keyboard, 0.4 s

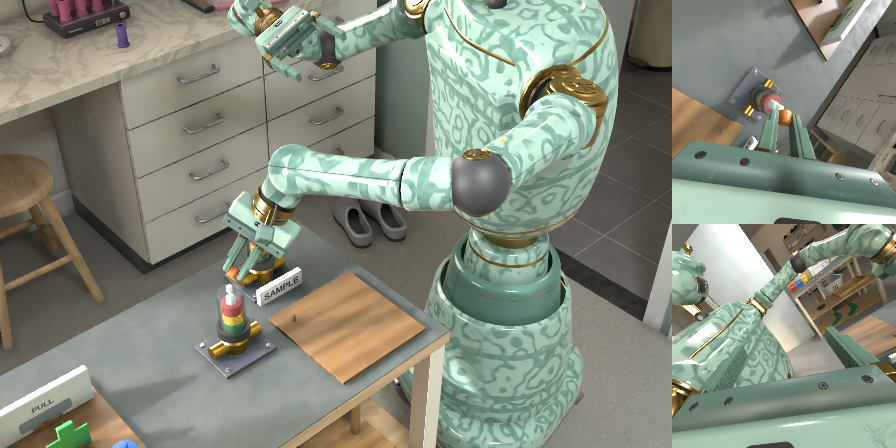R -40 778 1531, 67 7 -74, -70 40 -59, 110. L -171 958 1121, -48 87 -9, -84 -43 34, 16. Camera 1141, 0 61 79, 100 1 0

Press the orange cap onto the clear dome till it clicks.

L> a2 r1 s2 i12 q11 l1 x16
